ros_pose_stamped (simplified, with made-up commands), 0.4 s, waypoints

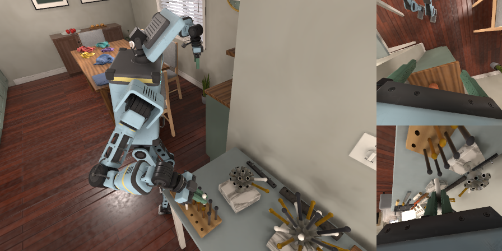R 265 -598 1019, 70 -13 -70, 27 96 8, 10. L 340 291 1216, 0 0 -100, 0 100 0, 110. Base. Camera 215 -1002 1742, 2 77 -64, 100 -7 -6
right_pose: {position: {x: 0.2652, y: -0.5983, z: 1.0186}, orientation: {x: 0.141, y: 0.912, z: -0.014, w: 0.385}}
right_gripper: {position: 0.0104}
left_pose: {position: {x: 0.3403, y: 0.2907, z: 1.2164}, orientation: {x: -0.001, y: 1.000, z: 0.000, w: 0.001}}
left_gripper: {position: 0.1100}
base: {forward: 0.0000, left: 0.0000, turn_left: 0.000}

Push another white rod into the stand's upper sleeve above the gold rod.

right_pose: {position: {x: 0.4254, y: -0.5663, z: 1.0413}, orientation: {x: 0.206, y: 0.901, z: 0.183, w: 0.334}}
right_gripper: {position: 0.0000}
left_pose: {position: {x: 0.3405, y: 0.2907, z: 1.2163}, orientation: {x: -0.001, y: 1.000, z: 0.000, w: 0.001}}
base: {forward: -0.0001, left: 0.0002, turn_left: 0.000}
